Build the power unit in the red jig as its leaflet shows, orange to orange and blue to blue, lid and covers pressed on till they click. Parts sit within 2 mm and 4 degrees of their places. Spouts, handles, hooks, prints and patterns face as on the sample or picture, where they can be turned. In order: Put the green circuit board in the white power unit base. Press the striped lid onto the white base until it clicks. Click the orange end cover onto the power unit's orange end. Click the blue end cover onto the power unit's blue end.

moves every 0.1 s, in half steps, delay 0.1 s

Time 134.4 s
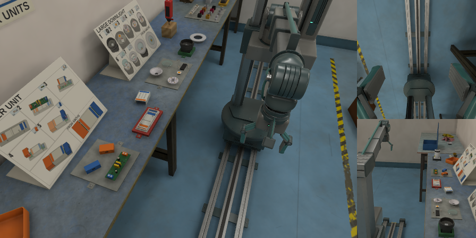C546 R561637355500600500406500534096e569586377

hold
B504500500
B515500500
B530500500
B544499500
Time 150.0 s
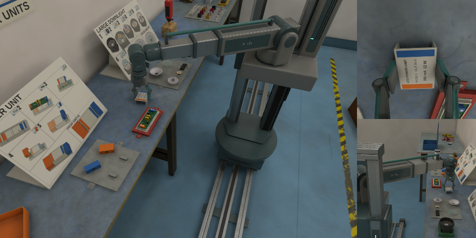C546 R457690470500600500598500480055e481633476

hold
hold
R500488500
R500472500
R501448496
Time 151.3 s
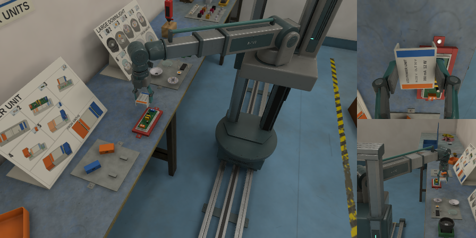C546 R463677448500600501596500471054e485621460

R526506408498512499500
R516512440
R510518467
R504514487
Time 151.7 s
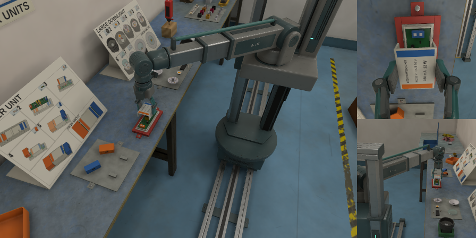C546 R467678434500600500594500466054e489622446

hold
R501502498
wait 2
R500506500
R500514500
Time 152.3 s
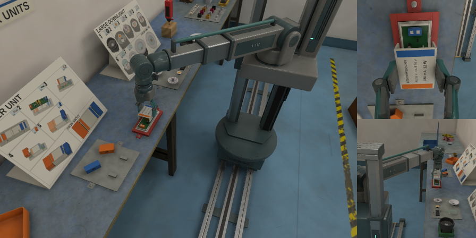C546 R467679433500600500594500465054e489624445

R500520500
R500522500
R500520500
R500520500
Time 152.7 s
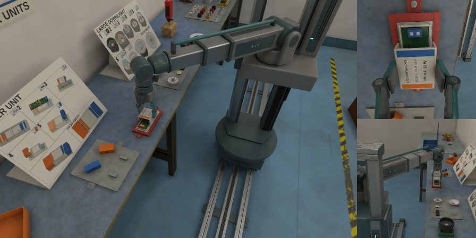C546 R467682433500600500594500465054e489626445

R500518500
R500516500
R500516500
R500518500
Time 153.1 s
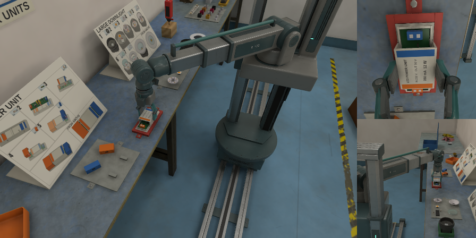C546 R467685433500600500594500465054e489629445

R500520500
R498524499
R498528499
R498530499
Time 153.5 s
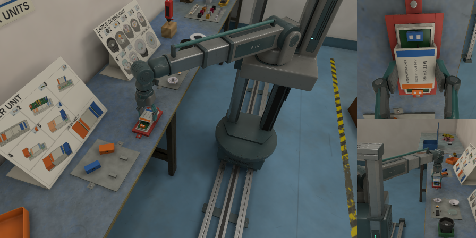C546 R467686433500600500594500465054e489629444

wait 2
R498522499
R498514499
R498504499
R500496500
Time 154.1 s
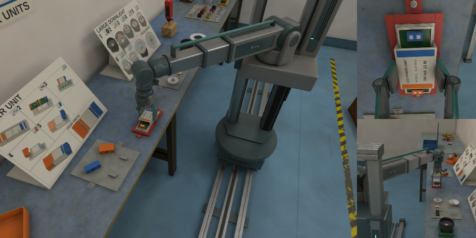C546 R467686433500600500594500465054e489630444

R500494500
R500494500
hold
hold
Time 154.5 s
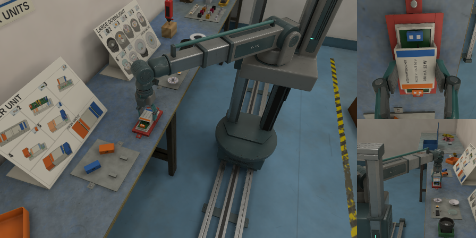C546 R467685433500600500594500465054e489629445

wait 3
R500504500
R500506500500500500513
R500506500
hold
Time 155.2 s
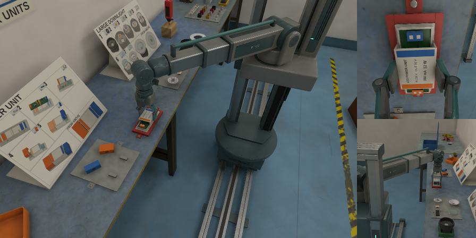C546 R467686433500600500594500465055e489629445

hold
hold
hold
R500484500
R497468497
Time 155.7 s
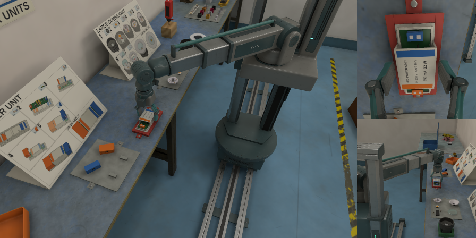C546 R467686433500600500594500465067e489629445

R486458485500496500500
R472460469500488500503
R448472443500478500500
R430486420500470500500
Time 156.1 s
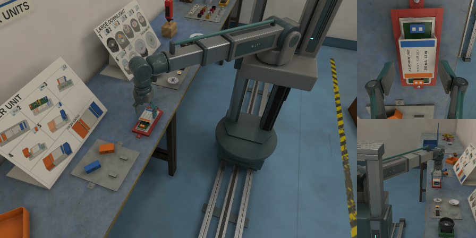C546 R465680431500600500595500467068e487625443

R412496403500464500500
R404502396500462500500
R401504391500460500500
R401508391500458500500
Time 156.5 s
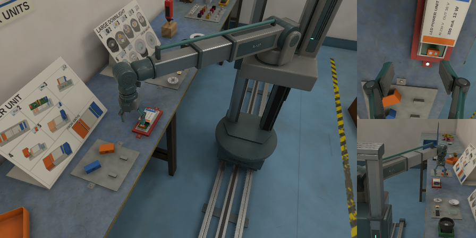C546 R452679416500600500599500486070e474623429

R406510394500460500500
R412512403500462500500
R430510420499470502500
R448508443499478502500
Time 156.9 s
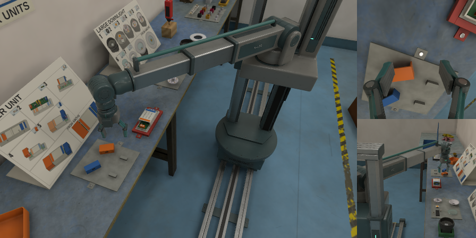C546 R436680399500600500600500509070e457624412

R470504468
hold
hold
hold
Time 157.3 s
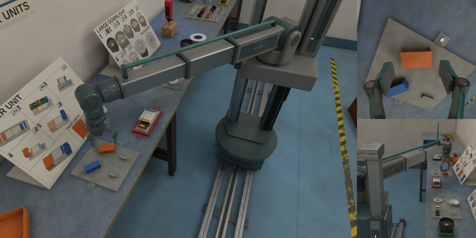C546 R430681391500600500598500519070e451625405

hold
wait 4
R501508502500500500497
R501516502
R501528502
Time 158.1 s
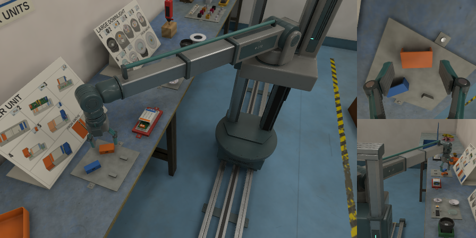C546 R430681391500600500598500519070e451625405

R500536500
R500534500
R500528500
R500518500
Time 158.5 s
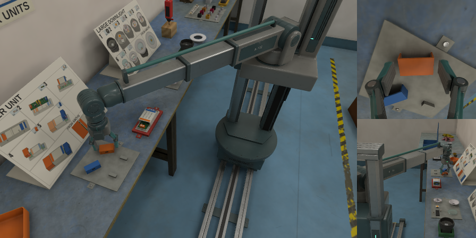C546 R430687391500600500598500519067e451630405

hold
hold
R500500500500500500472
hold
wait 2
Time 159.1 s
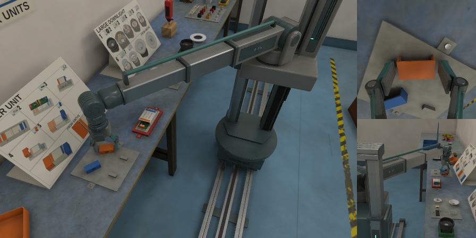C546 R430688391500600500598500519067e451632405

hold
hold
hold
hold
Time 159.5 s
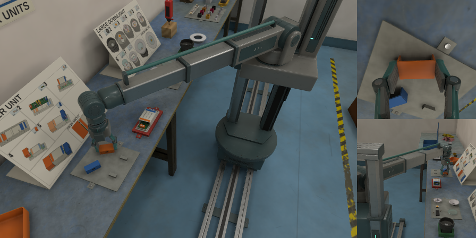C546 R430688391500600500598500519055e451631405

hold
hold
R500488500
R500474500
R503452503500502500500
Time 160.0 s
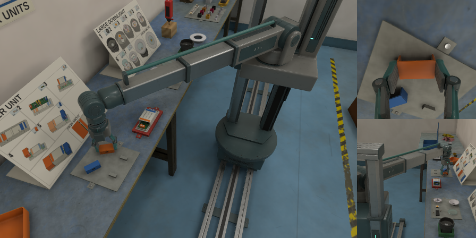C546 R430688391500600500598500519054e451631405

R512440510500504500500
R528444525500514500500
R548460542500522500500
R569480561500534500500
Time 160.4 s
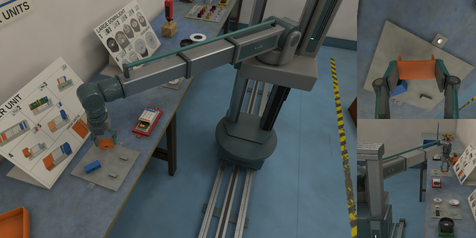C546 R431680393499600500599500516054e453624406

R586492576500542500500
R597498586500546500500
R603502589501548498500
R597506586501546498500
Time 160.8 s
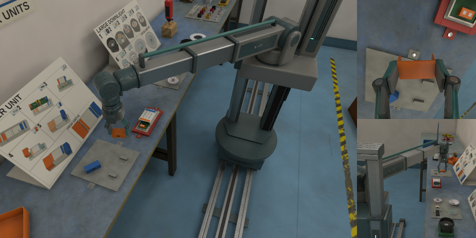C546 R444677404499600500600501494054e466622418

R588508577501542498500
R566506558500532500500
R547504539500522500500
R525502522
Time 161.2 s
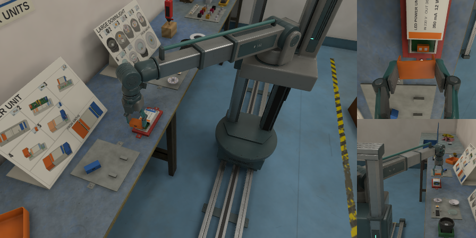C546 R459678417500600500595500470054e481623430

hold
hold
hold
hold
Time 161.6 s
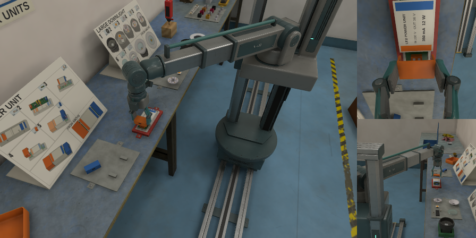C546 R462678420500600500594500465054e484623433

R500510500
R500518500
R500526500
R500530500
R500528500
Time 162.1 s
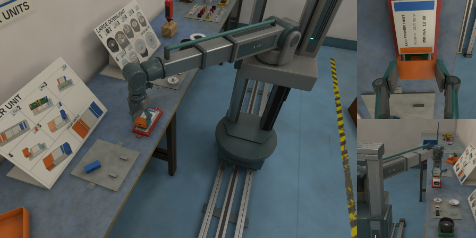C546 R462681420500600500594500465054e484625433

R500522500
R500518500
R500516500
R500518500
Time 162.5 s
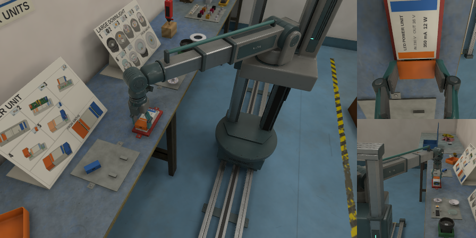C546 R462685420500600500594500465054e484628433

R500520500
R500520500
R500524500
R500528500
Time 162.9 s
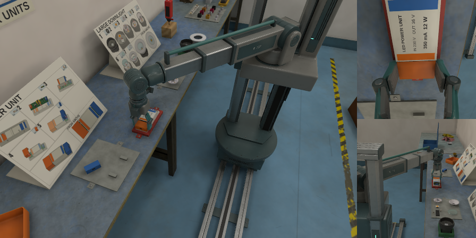C546 R462686420500600500594500465054e484630433

R500532500
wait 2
R500522500
R500514500
R500504500
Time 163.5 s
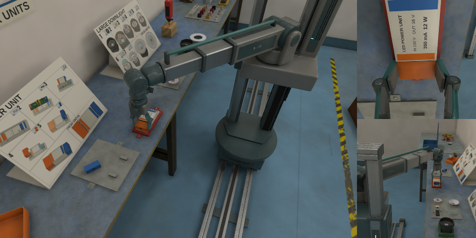C546 R462686420500600500594500465054e483630432

R500496500
R500494500
hold
hold
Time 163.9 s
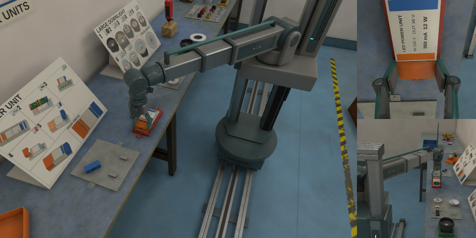C546 R462686420500600500594500465054e484629433

hold
hold
R500502500
R500506500500500500513
hold
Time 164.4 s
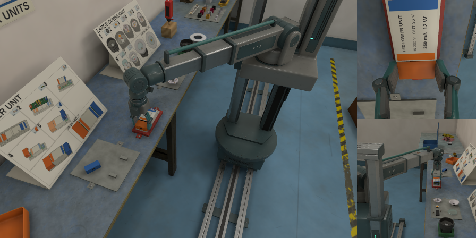C546 R462686420500600500594500465054e484629433

R500504500
hold
hold
hold
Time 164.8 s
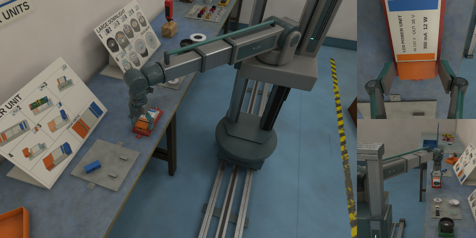C546 R462686420500600500594500465067e484630433

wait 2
R500488500
R499472498
R491458489500494500500
R478454475500486500503
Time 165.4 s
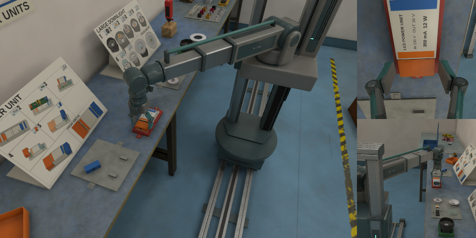C546 R462684420500600500594500466067e484628433

R457466449500472500500
R439482425500460500500
R422494405500448500500
R411500394500442500500
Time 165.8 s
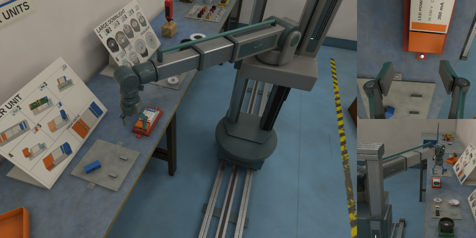C546 R455679411500600500598500482070e478623426

R406502388500438500500
R405504386500438500500
R407506386500436500500
R409510387500438500500
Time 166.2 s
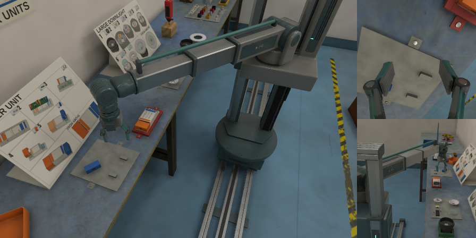C546 R439679393500600500599500517070e462623409

R411512392500440500500
R419512402500446500500
R437508425498458501500
R457506447498470501500
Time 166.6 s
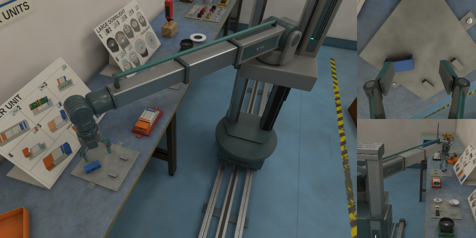C546 R425681375500600501587499549070e447624391

R478502470
R489502486500492500500
hold
hold
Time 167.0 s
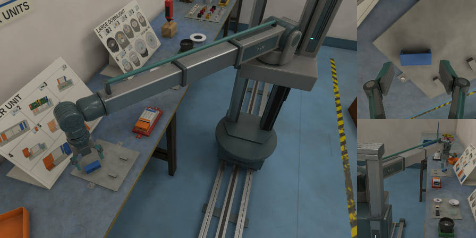C546 R421681370500600500582500557070e441625385

hold
R500506500
R500514500
R500528500
R500536500
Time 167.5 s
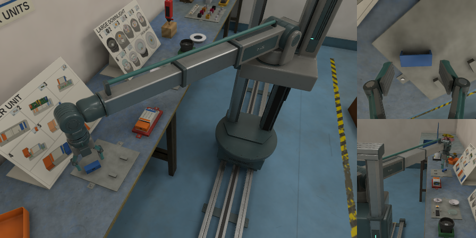C546 R421682370500600500582500557070e441626385

R500536500
R500528500
hold
R500508500
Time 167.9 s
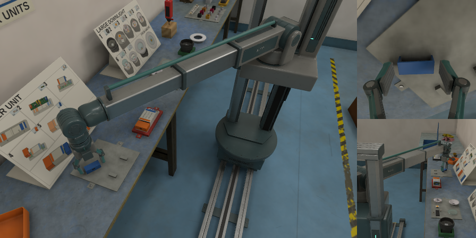C546 R421688370500600500582500557070e441631385

hold
R500502500500500500469
R500500500
hold
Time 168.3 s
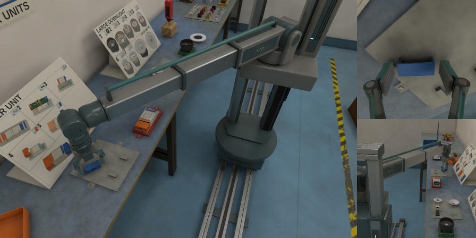C546 R421689370500600500582500557070e441632385

hold
hold
hold
hold
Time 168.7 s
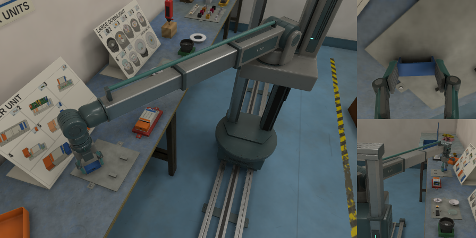C546 R421688370500600500582500557054e441632385

hold
R500482500
R501464502
R505444510500492500500
R514436523500482500500
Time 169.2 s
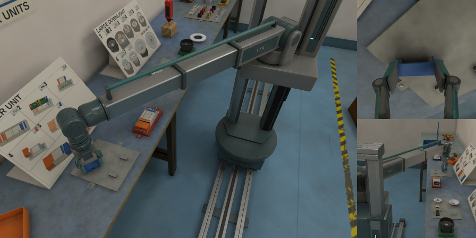C546 R421686370500600500582500557054e441629385

R532448547500460500500
R551468574500440500500
R567488597500420500500
R577496611500406500500
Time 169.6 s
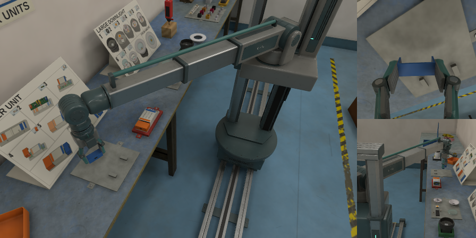C546 R425677377500600500570500572054e446622391

R581498619500400500500
R582500623500396500500
R582500623500396500500
R584502624502396501500
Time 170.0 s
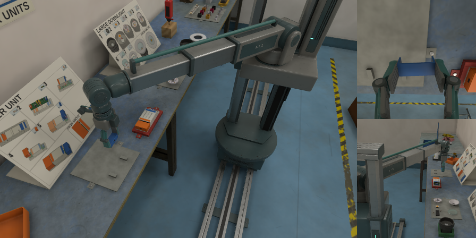C546 R438677396500600499522501598054e459621410

R584502624502396501500
R584504622502396499500
R582504623501396498500
R582504623501396498500
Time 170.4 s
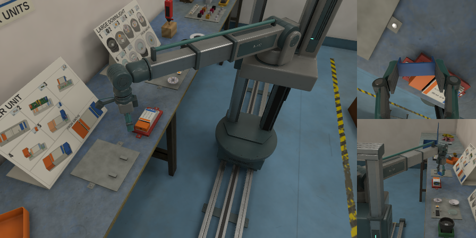C546 R452677416499600500463500593054e474622429

R581504619500400500500
R575504610502406501500
R561504589502424501500
R545504566502442501500
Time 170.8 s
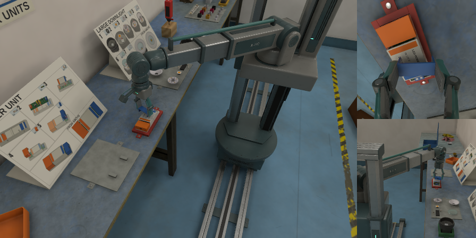C546 R466678436500600499418500558054e488623448

R526502537500466500500
hold
R505500506
hold
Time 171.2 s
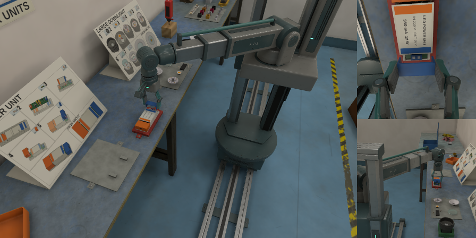C546 R471678445500600500406500535054e494623456

hold
R500500500
R500504500
R500514500
R500522500
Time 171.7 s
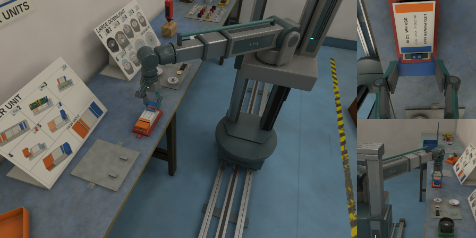C546 R472679445500600500406500535054e494623456

R500528500
R500528500
R500524500
R500520500
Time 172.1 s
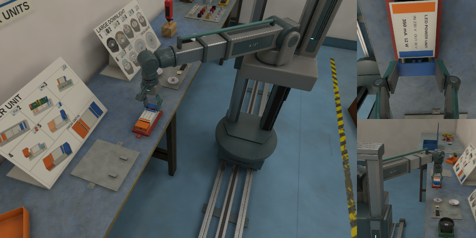C546 R472683445500600500406500535054e494626456

R500518500
R500518500
R500518500
R500518500
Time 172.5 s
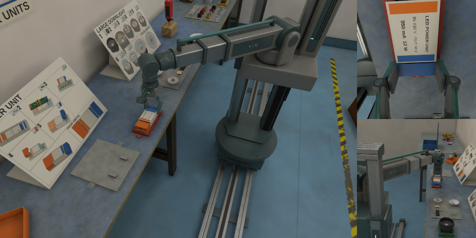C546 R472686445500600500406500535054e494629456

R500522500
R500526500
R500530500
hold
hold
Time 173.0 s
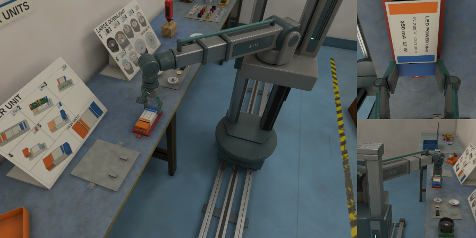C546 R472686445499600499406500535054e494630455

R500522500
R500514500
R500504500
R500496500
R500494500
